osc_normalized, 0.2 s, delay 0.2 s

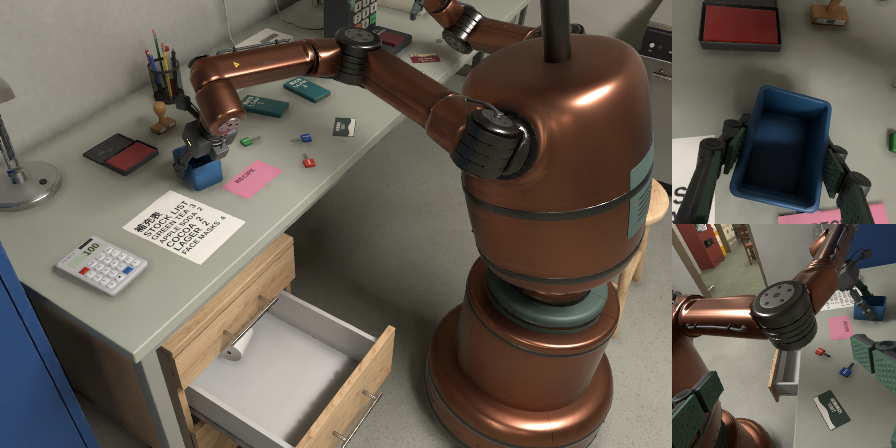R 530 -21 1062, -22 88 -42, 97 25 2, 138. L 739 416 815, 56 -17 -81, -29 -96 0, 71. Camera -155 1200 1648, 41 -63 -66, -83 -55 0

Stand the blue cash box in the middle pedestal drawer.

[-0.009, 0.003, 0.112, -0.002, -0.007, 0.001, -1.00, -0.008, -0.002, 0.117, -0.001, -0.006, -0.001, 0.06]
